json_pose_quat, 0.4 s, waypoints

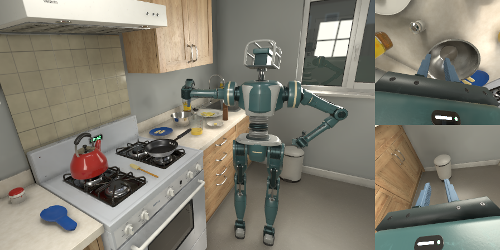R 242 -305 796, 91 -2 -42, -4 -100 -2, 34. L 270 623 1083, 2 10 -100, -98 -17 -3, 33. Base. Camera -1559 -27 1574, 88 33 -33, 33 -94 -6
{"right": {"position": [0.242, -0.305, 0.796], "rotation": [0.000, 0.842, -0.022, 0.539], "gripper": 0.034}, "left": {"position": [0.270, 0.623, 1.083], "rotation": [0.043, -0.765, 0.643, 0.026], "gripper": 0.033}, "base": [0.000, 0.000, 0.000]}

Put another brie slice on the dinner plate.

{"right": {"position": [0.242, -0.304, 0.796]}, "left": {"position": [0.142, 0.683, 1.078], "rotation": [0.034, -0.886, 0.462, 0.026]}}
